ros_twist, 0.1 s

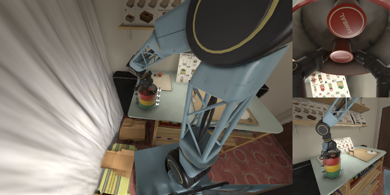R 574 53 167, 22 -39 -89, 86 51 -2, 46, tips 0 -36 176, 30 117 164, 0 34 178, -30 117 162. Base. Camera 18 189 697, 66 -12 -74, -18 -98 0

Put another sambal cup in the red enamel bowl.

twist: {linear: {x: 0.000, y: -0.006, z: 0.030}, angular: {x: 0.00, y: 0.00, z: 0.00}}
gripper: {position: 0.047}
thumb: {thumb_x: 0.000, thumb_y: 0.000, thumb_z: 0.000}
index: {index_x: 0.000, index_y: 0.033, index_z: -0.022}
middle: {middle_x: 0.000, middle_y: 0.000, middle_z: 0.000}
ring: {ring_x: 0.000, ring_y: 0.000, ring_z: 0.000}
cmd_vel: {linear: {x: 0.000, y: 0.000}, angular: {z: 0.00}}
